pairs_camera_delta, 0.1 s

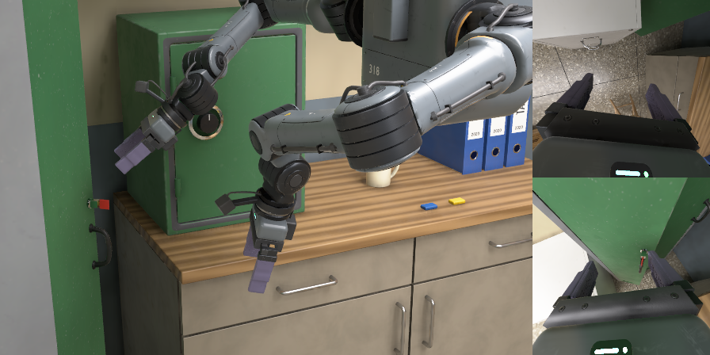R -303 -40 1750, -76 65 6, -19 -31 93, 90. L -21 160 1475, -25 84 48, -10 -52 85, 94. Base. Camera 1647, -1 -95 -32

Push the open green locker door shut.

R: position x=-29 y=+36 z=-8 rotation rx=+0.0 ry=+0.3 rz=-0.9 grip=-40 | L: position x=+0 y=+0 z=+0 | base forward=+0 left=+0 turn_left=+0.0
